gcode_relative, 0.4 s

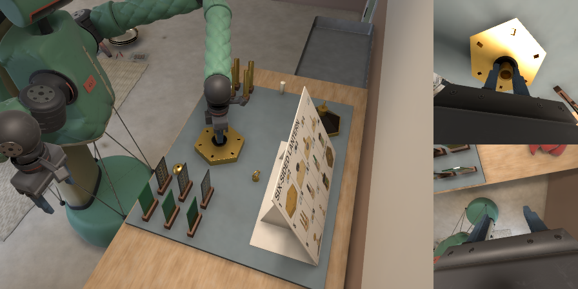R 272 -608 273, 0 0 -100, -28 -96 0, 72. L 638 -241 72, -1 0 -100, 15 -99 -1, 28. Base. Camera 673 -1023 918, -4 66 -75, 100 2 -3

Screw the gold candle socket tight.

T2 G91 G1 X0.0 Y0.0 Z0.0 A-0.1 B0.1 C-45.9 S0.0
